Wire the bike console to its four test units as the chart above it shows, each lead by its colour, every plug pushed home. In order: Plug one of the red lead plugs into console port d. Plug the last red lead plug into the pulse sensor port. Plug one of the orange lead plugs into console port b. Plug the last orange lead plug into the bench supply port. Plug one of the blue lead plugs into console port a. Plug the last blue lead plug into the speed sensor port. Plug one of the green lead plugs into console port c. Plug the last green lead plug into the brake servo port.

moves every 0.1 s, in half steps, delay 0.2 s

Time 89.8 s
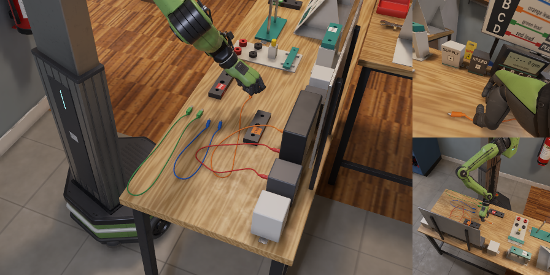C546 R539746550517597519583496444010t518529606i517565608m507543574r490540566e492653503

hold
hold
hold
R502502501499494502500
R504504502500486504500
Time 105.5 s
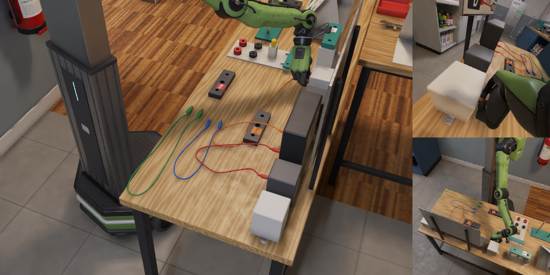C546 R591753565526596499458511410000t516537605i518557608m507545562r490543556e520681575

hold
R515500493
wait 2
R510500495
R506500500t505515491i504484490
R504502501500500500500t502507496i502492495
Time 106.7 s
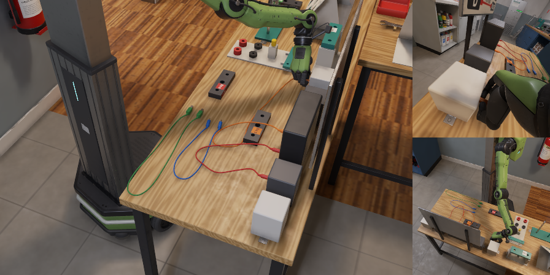C546 R591753565527596499459511410003t515535606i518560608m507545562r490543556e520681575

Rt500498500
Rt500500499
R498496499t501500499i499502500m500499505r500498504
R498488499497502501500t502499500m500499506r500497506
R496480501496502501500i500501500r500497507
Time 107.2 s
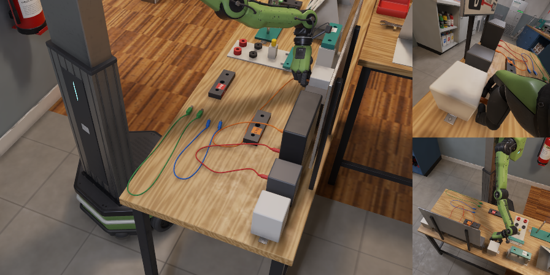C546 R591753565527596499459511409006t515532606i518563608m507545563r490543556e520681575

R490472503494500500500m499500506r500499506
R486468503494500500500m499500505r500500504
R483468505494500500500m500499505
R482470504492496499500t501499500m500500502r500500502
R478474501491490495500m500500502r500500501
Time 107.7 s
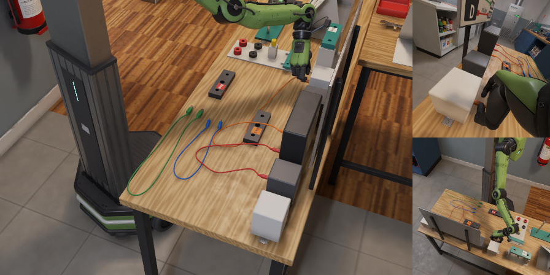C546 R589746566527596494458506409007t517531606i518564608m506544573r490540565e518684571

R476478496492482493500m500500501
R474484495493476491500
R473488499493470489500
R468490501495468490500
R466492505496468492500
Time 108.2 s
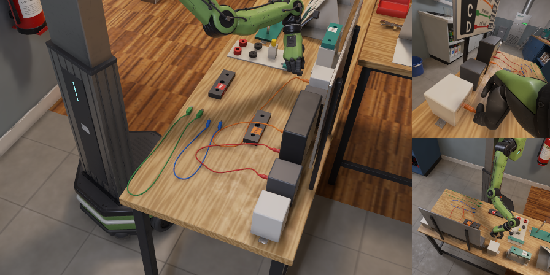C546 R583741565535593493475502403008t518531606i518564608m506544574r490540566e509689558

R466494507498472495500
R465494509498472495500
R460492511499472497500
R455492513499472497500
R452492517500474500500
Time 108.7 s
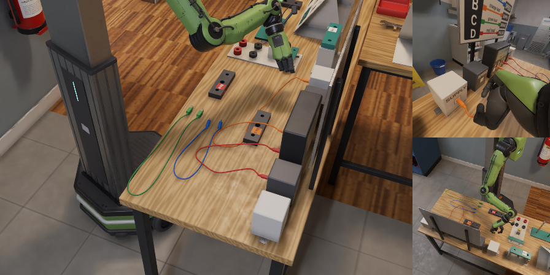C546 R574738568541591500502499400008t518531606i518564608m506544574r490540566e499691544

R449492518500474500500
R446492519500472500500
R450492516502476501500
R457494514501480503500
R473496509501488503500
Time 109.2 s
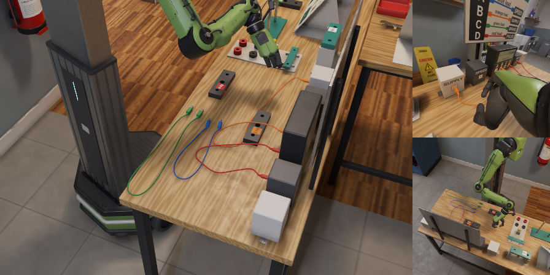C546 R560736572540591511526500404008t518531606i518564608m506544574r490540566e492689532

R487498506
R497500503500498500500
hold
R500500500
B497500501
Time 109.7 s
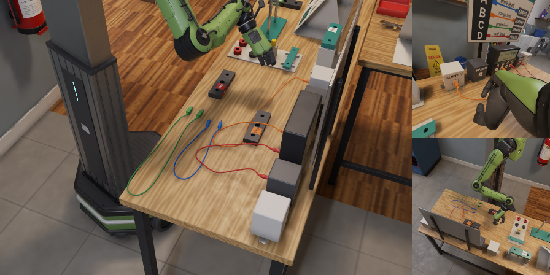C546 R557735574539591513531500405008t518531606i518564608m506544574r490540566e490688530

B490500503
B480500506
B470500510
B461499515
B452499518
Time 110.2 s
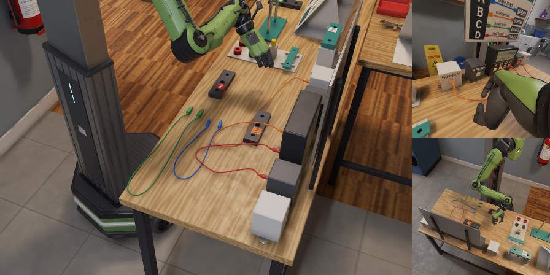C546 R552736569539591513531500405008t518531606i518564608m506544574r490540566e486688525

B445499519
B438498519
B433498521
B430498520
B428498520
